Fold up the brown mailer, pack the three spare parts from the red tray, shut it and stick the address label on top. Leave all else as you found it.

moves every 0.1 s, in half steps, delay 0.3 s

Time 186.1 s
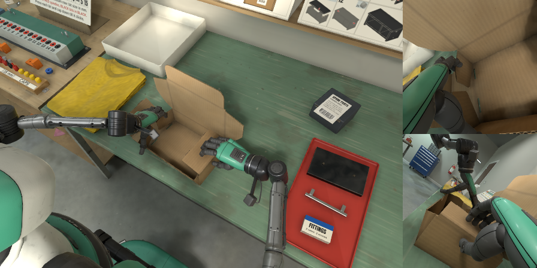C556 R497689352447578534434437541036t515527623i521578626m504578626r488578622l474575610e521664249 L447695383500600500462500407096t515536606i521371607m504369608r487369604l469375584e352645360

Lt501499501i497499500m502501500
hold
Rm500498501
hold
Lt500499500
Rm500499500
Li498500499m502502500
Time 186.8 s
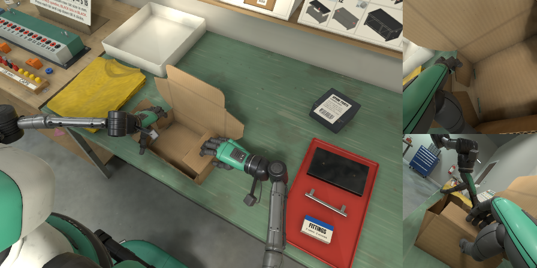C556 R497689352447578534434437541035t515527623i521578626m504578627r488578622l474575610e521664249 L447695383500600500462500407096t515536607i521370608m504369608r487369604l469375584e352645360

Rm500499499
Lt501499501
Rm500499499
Lm502502501
hold
Rm500499500
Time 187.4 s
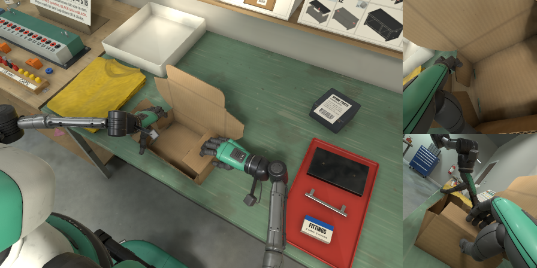C556 R497689352447578534434437541036t515527623i521578626m504578626r488578622l474575610e521664249 L447695383500600500462500407096t515536606i521370607m504369608r487369604l469375584e352645360

hold
Rt501500500
hold
Li497499499m501502501
Li497499500
Lt500500501
Lm501502502
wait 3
Li498499499m502502501
Li498499498
Lt501500499
hold
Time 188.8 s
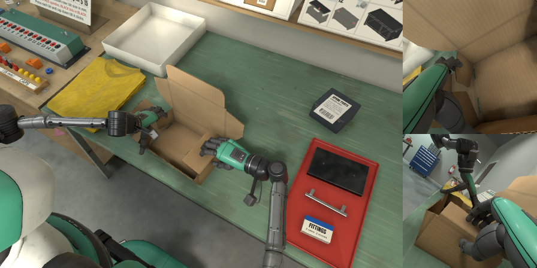C556 R497689352447578534434437541036t516527623i521578626m504578626r488578622l474575610e521664249 L447695383500600500462500407096t515536607i521371608m504369608r487369604l469375584e352645360

hold
Lt501499500
Li497498499
hold
Lm501502500
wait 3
Lt500499501
hold
Rm500499500 L500502500500496500500
L509504495500484500500
Rm500499500 L520506491500470500500
Rt499500500m500500501 L528506490502464500500m502503502
Rm500500501 L530506490502464500500t504500500
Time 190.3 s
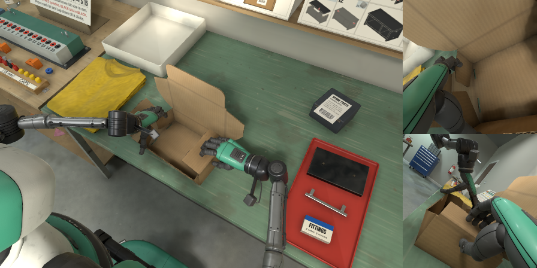C556 R497689352447578534434437541036t516527623i521578626m504578626r488578622l474575610e521664249 L448695382500600500466500406096t514537605i521370607m504369607r487369604l469375584e353646360

Rm501500500 L519508493502474500500m502504502
Rm500500499 L509508497t507500501i497498498m502504502
Lt509500501
hold
Lt510500500i496498498m502504502
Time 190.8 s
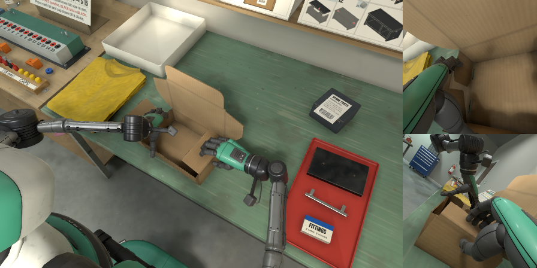C556 R497689352447578534434437541036t515527623i521578626m505579626r488578622l474575610e521664249 L453695380501600499488499401096t510537605i522371607m504369608r487369604l469375584e364650360

Rt501501500 Lt510500500
Lt510500500i495497497
Lt509499500m502504502
Lt509499500
Rm500499501
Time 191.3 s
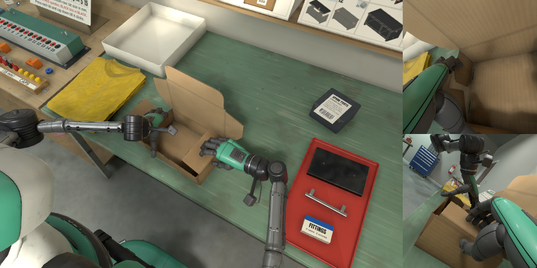C556 R497689352447578534434437541036t515527623i521578626m504579626r488578622l474575610e521664249 L453695380501600499488499401096t514537605i522371607m504369608r487369604l469375584e364650360

hold
hold
Rm500498500 Lt506499500
Li495496497
Lt505499500i494496497
Lm503505502
Rm500498499 Lt504499501
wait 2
Lt504498501
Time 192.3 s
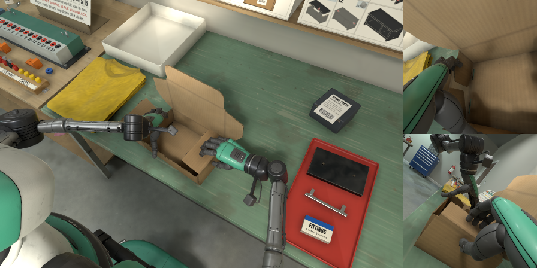C556 R497689352447578534434437541036t516528623i521578626m504579627r488578622l474575610e521664249 L453695380501600499488499401096t517538605i522371607m504369608r487369604l469375584e364650360

hold
Lt503498500i494495496
Rt499500500 Lt503498501
hold
Li493495496
hold
hold
Rm501498500 Li493495495m504505502
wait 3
Rt500500499m500498500 Li493495495m504506502
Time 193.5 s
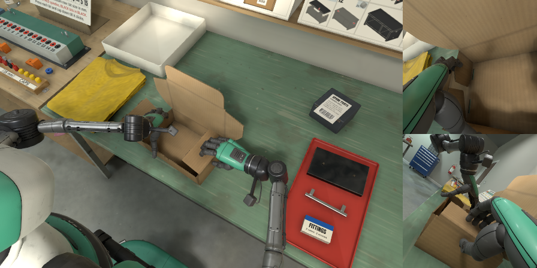C556 R497689352447578534434437541036t515527623i521578626m504578626r488578622l474575610e521664249 L453695380501600499488499401096t515537605i521371608m504369608r487369604l469375584e364650360

hold
hold
Rm499499500
Rt500500501
hold
hold
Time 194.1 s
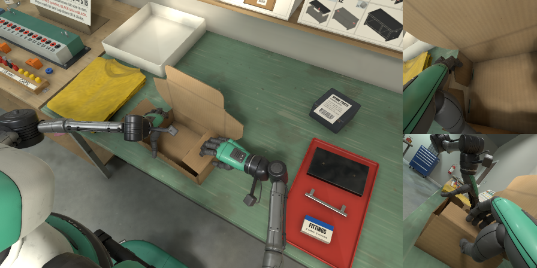C556 R497689352447578534434437541035t515527623i521578626m505578626r488578622l474575610e521664249 L453695380501600498488499401096t515537605i521371607m504370608r487369604l469375584e364650360

hold
Li493494495m505505502
hold
Li492494495
hold
hold
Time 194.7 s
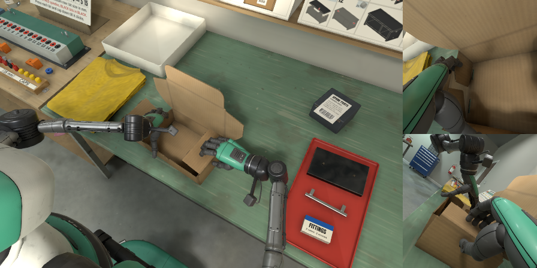C556 R497689352447578534434437541036t515527624i521578626m504578626r488578622l474575610e521664249 L453695380501600499488499401096t515537605i521370607m504369608r487369604l469375584e364650360

hold
Rt501501500
Rt501501499 Lm504506503
Rm501499499
Lt503498501
Rt500501500 Lm505507503
hold
Lt504498501
Rm500500501 Li492495494
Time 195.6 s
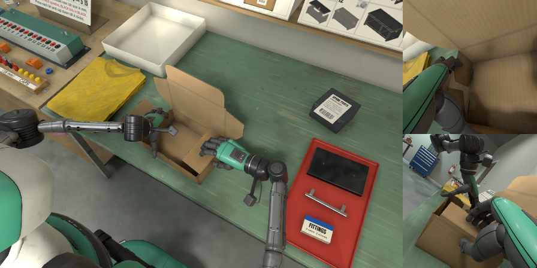C556 R497689352447578534434437541035t516528623i521578626m505578625r488578622l474575610e521664249 L453695380501600499488499401096t514537605i521370607m504369608r487369604l469375584e364650360

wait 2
Rt499500500m499499500
Li491495495
Lm504507503
hold
Lm504507504
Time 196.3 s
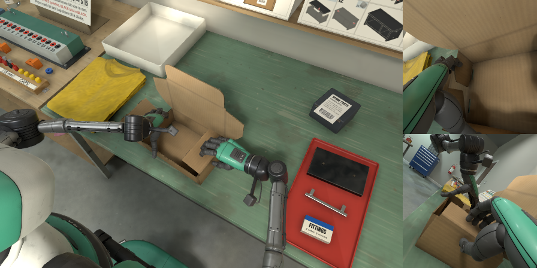C556 R497689352447578534434437541035t515528623i521578626m504579626r488578622l474575610e521664249 L453695380501600499488499401096t514537605i521370606m504370608r487369604l469375584e364650360

hold
Li491494496
hold
Rm501499500 Lt505498501m504506503
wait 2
R495502507498514500500 L506510501504488503500i491494494e520502503
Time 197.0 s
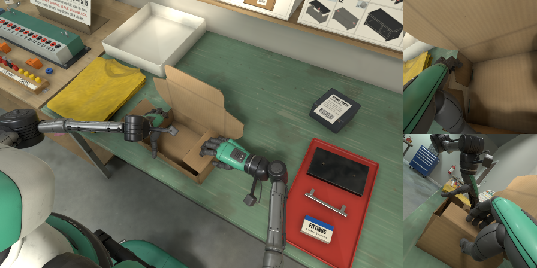C556 R497689352447578534434437541035t515528623i521578626m504578626r488578622l474575610e521664249 L453695380501600499488499401096t514537605i521370608m504370608r487369604l469375584e364650360

R490502515498524500500t500503500i500497500m500496500r500497500l500497500 L512510500504480503500
R492508511493518491500m500495500 L510508498i494496495
R495514507487508482500t501503500 Lm505504502
R493520505481502477500t501503500m500495499 Li496500498
R495524503481500479500t501495501i500496499r500497500l499499500 Lm505503501
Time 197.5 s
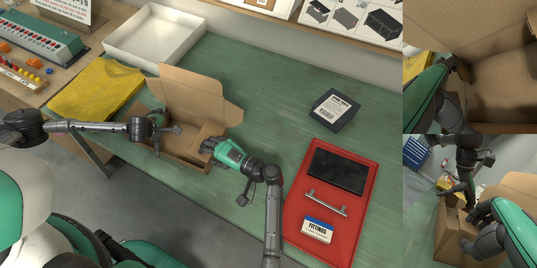C556 R496690354453580537437440550033t515529623i521576626m505577627r488576622l474573610e521664246 L455695380500600499495499400096t515537605i518366605m504372609r487369604l469375584e368651360

R498534500486500484500t501501500m499495499r500493500l499498500 Li497501500
R501542496t501502499i499495499 Li497501500m504502500
R505546495499498506500r500499500 L502506498504498501500t503498501i498502501m503501500
R509548493507498517500 Li498503502
R511546492510500524500m500494500 L504508501i498503502m503500500
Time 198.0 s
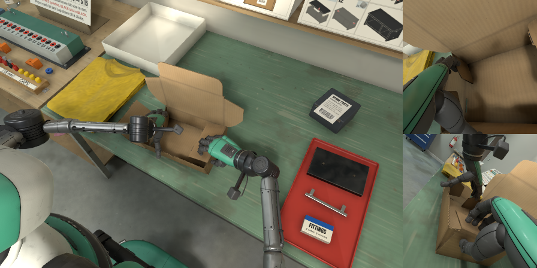C556 R496691355466589531431454555033t515528623i521574625m504577624r487574622l473571610e524661247 L454695380500600499496499400096t516537605i519367604m505372610r487369604l469375584e368651360

R511542494511500522500r501498499 Lt502499500i498503502
R509538495506500515500r501498499 Lt501499500i498504502m502499499
R509534495502500510500r500498499 Li498504503
R511530496501500508500r500499500 Li499504503m502498499
R511530496499500506500i500489499l500499500 Lt501500500m501498499
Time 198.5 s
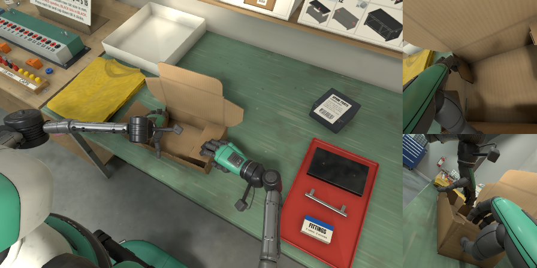C556 R497694354450575543441434546035t515530622i521580626m504582626r487579622l473571610e519667245 L454695380500600499496499400096t516536605i520368605m505372609r487369604l469375584e368651360

R511528496r500499500l500500499 Lm501498499
R511526496494502499500t500500501 Li499502502
R511524496494502499500r500499499l500499500 Lm501499499
Li500501501
Rr500499500 Lt500499500m500499499
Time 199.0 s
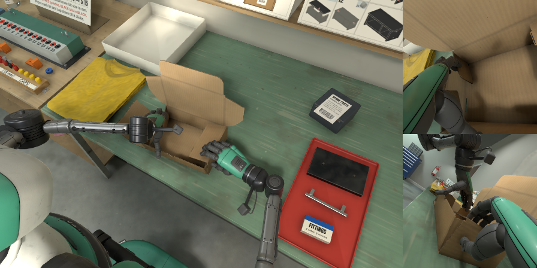C556 R497695354444569546445428542038t515531622i521583626m504584626r487583622l473575609e516669246 L454695380500600499497499400096t516537605i520371607m505370608r487369604l469375584e368651360

R509522497l500499500 L498508502i500499500
Re505494497 L491508505
L485508506i500499499
Rl499499500 L483508507m500501501
Rr500499500 L485506508502500500500
